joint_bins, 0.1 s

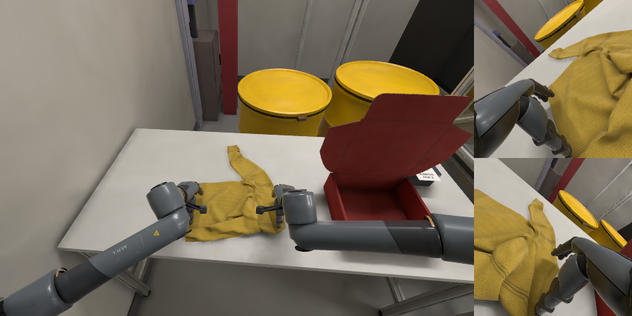R joints 56 54 -94 115 14 -63 100, 513 -83 48, 1 0 -100, 100 3 1, 96, tips 16 -11 122, 29 101 125, 6 104 125, -18 104 121. L joints 2 45 -38 118 6 -65 56, 494 200 41, -1 -1 -100, -100 -3 1, 96, tips 17 10 123, 29 -103 125, 6 -104 125, -18 -104 121. Torso joints 713. Base. Head 7 46. Camera 130 10 669, 69 8 -72, 12 -99 0

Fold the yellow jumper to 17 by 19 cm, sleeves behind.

127 126 128 125 126 129 129 254 128 128 128 128 128 128 128 128 128 128 128 128 128 127 127 126 127 130 128 255 128 128 128 128 128 128 128 128 128 128 128 128 128 128 128 128 128 128
